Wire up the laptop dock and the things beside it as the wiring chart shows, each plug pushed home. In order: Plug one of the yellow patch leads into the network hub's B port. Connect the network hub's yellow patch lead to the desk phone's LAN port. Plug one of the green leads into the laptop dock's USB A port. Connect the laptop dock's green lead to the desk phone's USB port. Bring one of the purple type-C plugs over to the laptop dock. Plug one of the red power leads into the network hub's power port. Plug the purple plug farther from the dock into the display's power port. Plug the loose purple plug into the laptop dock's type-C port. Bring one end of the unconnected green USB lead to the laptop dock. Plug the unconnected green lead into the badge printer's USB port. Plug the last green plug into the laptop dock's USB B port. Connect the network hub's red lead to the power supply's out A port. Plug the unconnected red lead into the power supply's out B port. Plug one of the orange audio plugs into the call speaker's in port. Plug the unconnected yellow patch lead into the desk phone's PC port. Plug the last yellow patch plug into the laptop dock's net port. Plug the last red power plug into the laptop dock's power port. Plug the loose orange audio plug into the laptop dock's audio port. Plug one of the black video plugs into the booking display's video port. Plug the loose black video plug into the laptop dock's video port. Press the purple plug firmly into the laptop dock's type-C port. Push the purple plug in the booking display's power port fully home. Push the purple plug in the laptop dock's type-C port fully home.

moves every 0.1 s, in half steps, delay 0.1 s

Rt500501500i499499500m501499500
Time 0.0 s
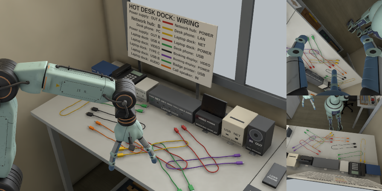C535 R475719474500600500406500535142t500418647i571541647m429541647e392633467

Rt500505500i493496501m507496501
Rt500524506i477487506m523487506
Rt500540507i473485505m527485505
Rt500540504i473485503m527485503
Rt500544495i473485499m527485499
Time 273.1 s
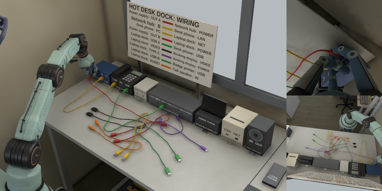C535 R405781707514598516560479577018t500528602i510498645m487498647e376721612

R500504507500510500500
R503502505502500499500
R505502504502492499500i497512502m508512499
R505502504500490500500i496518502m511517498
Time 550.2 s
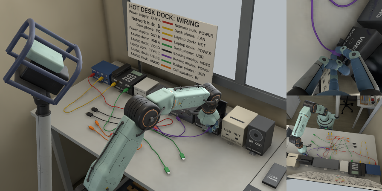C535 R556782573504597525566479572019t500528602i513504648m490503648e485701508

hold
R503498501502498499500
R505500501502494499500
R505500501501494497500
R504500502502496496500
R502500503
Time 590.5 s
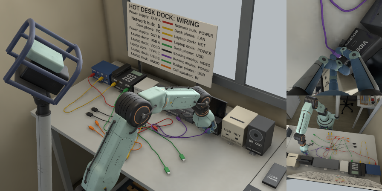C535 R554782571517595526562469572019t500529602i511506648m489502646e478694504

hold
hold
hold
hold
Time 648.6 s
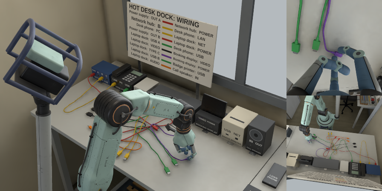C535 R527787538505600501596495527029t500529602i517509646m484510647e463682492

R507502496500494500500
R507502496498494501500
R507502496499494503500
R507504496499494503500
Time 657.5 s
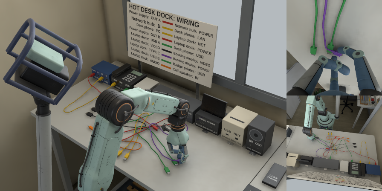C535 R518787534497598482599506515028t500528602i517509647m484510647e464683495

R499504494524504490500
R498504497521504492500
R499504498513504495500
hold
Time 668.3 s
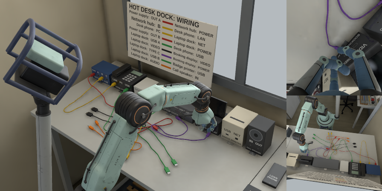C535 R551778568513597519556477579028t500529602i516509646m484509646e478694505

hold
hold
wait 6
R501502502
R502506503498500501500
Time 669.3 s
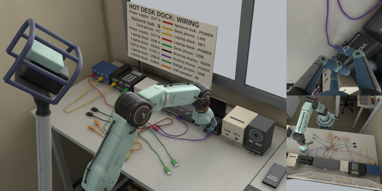C535 R551778568513597519556477579028t500528602i516509646m483510647e478694505

R505512504497500502500
R507516505495502503500
R508518507493504504500
R508520507491506505500
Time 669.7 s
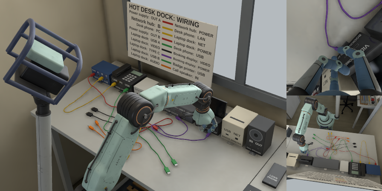C535 R552781569511598516557480580028t500529602i516509646m483510647e480696506

R507520508491506505500
R506520506491504505500
R506518506493502504500
R506514506497502502500
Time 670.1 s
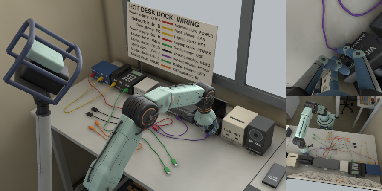C535 R554785570508599509561488578028t500528602i516509646m483510647e484702511

R505510504498502501500
R501506502
hold
hold
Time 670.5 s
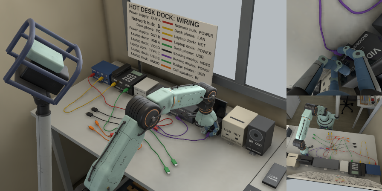C535 R555787571506600508562490578028t500529602i516509646m483510647e486704512

R502500499
hold
hold
hold
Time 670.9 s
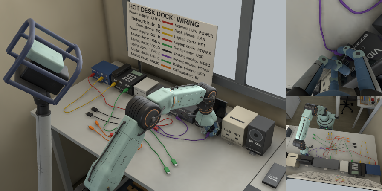C535 R555788571507599508562490578028t500528602i516509646m483510647e486704512

hold
R501504502
R504504502
R503504501
R500502500
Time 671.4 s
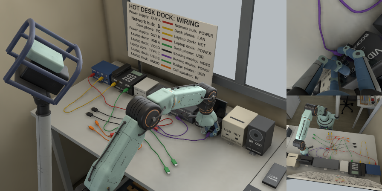C535 R555788572506600508562490578028t500528602i516509646m483510647e486705513

R500502500
R500504500
R500504500
R500504500
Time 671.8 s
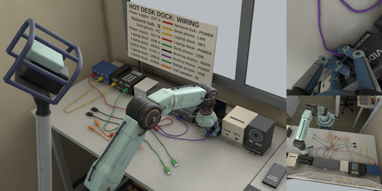C535 R555789571507599508562490578028t500529602i516509646m483510647e487705513

hold
R500500500
Ri501501501
Rm499499500
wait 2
Rm500501500
hold
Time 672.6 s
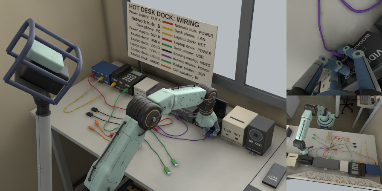C535 R555789571507599508562490578028t500529602i516509647m483509647e487705513

R498500501
hold
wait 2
Ri492495500m505497500
Ri490494499
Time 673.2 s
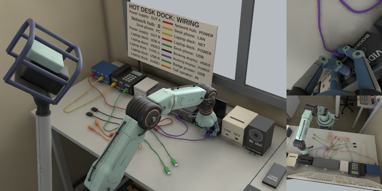C535 R555789572507599508562490578028t500529602i516510647m483510647e486705513

R500500500
Rm504498499
Rm507498498
Rm510498497
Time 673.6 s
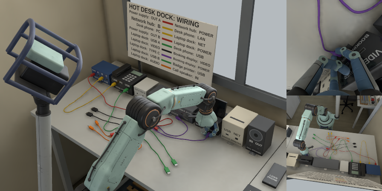C535 R555789572507599508562490578022t500528602i511505647m485507648e486705513

Rm512498496
Rm514498495
Rm514498494
Rm514499493
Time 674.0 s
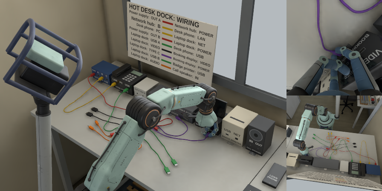C535 R555789572507599508562490578020t500528602i512504648m488506647e486705513

hold
hold
R498500497
R495498491
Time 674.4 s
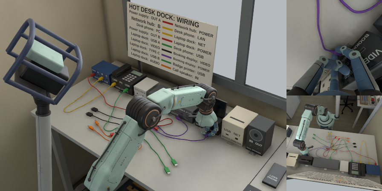C535 R555788571507599508562490578020t500529602i514504648m490507646e486705513

R490496487
R485494483500502500500
R484496481500512500500
R484496481500522500500
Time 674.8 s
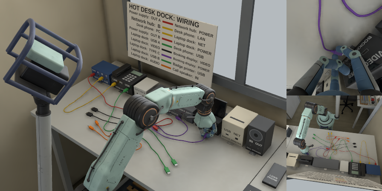C535 R552788568507599508563490577021t500528602i516504649m492507645e484702511

R486496485500526500500
R487498486500528500500
R489498485500526500500
R490498487498520501500
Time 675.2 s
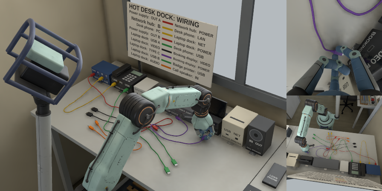C535 R549787565508599506577489562021t500529602i516504649m492507645e481698508

R492500491498514501500
R494500494
R496498498500502500500
hold
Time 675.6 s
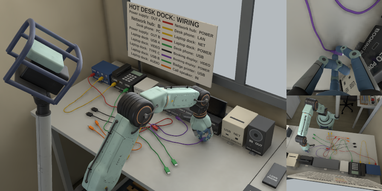C535 R548787563509600505583490556021t500528602i516504649m492507645e480696507

hold
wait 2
R500504500
R500506500
R500506500
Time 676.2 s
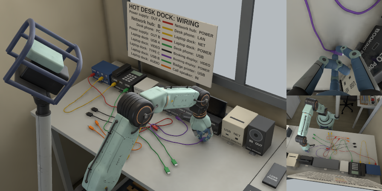C535 R548787563508600505583490555021t500529602i516504649m492507645e480696507

R500504500
hold
hold
hold
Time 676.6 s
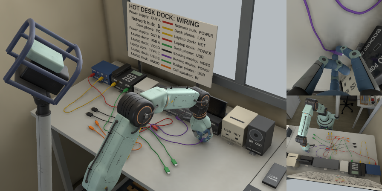C535 R548788563508600505583490555021t500528602i516504649m492507645e480697507

hold
hold
Ri499500500m489507499
Ri499500500m489506498
Ri500499500m489506498
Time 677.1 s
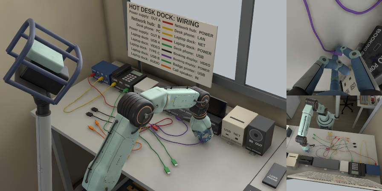C535 R548788563508600505583490555024t500529602i515504649m488510644e480697507

Ri501501499m493503500
Ri501503499m499499503
Ri501505498m502497503
Rm504496502
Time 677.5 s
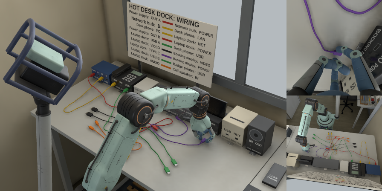C535 R548788563509600505583490555030t500529602i515506648m480513645e480696507

R500502500m503497501
hold
Ri501501500
hold
Ri500501500
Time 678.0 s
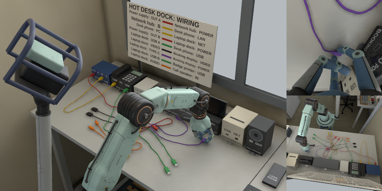C535 R548788563509600505583490555028t500529602i516509647m483510647e480697507

hold
hold
hold
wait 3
R502498499498496501500
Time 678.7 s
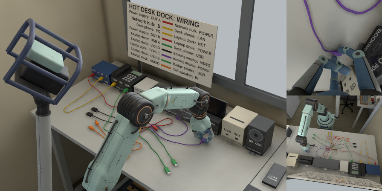C535 R548788563509600505583490555028t500529602i516510647m484510647e480697507

R502498499498488504500
R504500500498486504500
R504500500498486504500
R502498499498486504500
